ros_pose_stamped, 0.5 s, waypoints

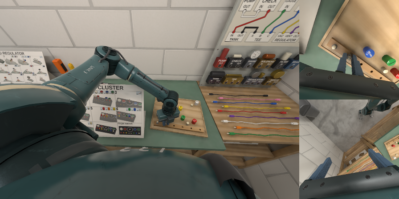R 313 -475 445, 0 0 -100, 0 100 0, 110. L 414 119 37, 0 -1 -100, 73 -69 1, 15. Base. Head 31 47. Camera 98 41 578, 58 35 -73, 52 -86 0
right_pose: {position: {x: 0.3135, y: -0.4749, z: 0.4454}, orientation: {x: 0.000, y: 1.000, z: -0.001, w: 0.001}}
right_gripper: {position: 0.1100}
left_pose: {position: {x: 0.4140, y: 0.1190, z: 0.0370}, orientation: {x: 0.918, y: 0.397, z: 0.000, w: 0.003}}
left_gripper: {position: 0.0155}
base: {forward: 0.0000, left: 0.0000, turn_left: 0.000}
head: {pan: 0.541, tilt: 0.821}

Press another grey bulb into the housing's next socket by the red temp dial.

left_pose: {position: {x: 0.4148, y: 0.1195, z: 0.0559}, orientation: {x: 0.918, y: 0.397, z: 0.000, w: 0.003}}
left_gripper: {position: 0.0000}
head: {pan: 0.540, tilt: 0.820}
